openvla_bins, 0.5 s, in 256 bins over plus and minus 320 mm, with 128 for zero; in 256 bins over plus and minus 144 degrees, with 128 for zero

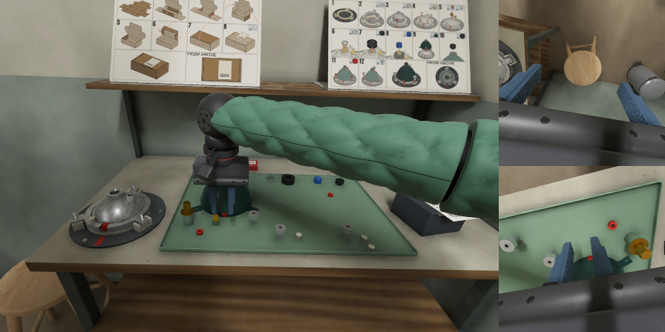R -60 95 518, -3 90 44, -100 -2 -4, 26. L -661 -68 325, -3 90 44, -100 -3 0, 110. Base. Camera 401, 3 -90 -44

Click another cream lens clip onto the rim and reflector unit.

183 131 128 128 119 123 60 128 128 128 128 128 128 255 128 128 128
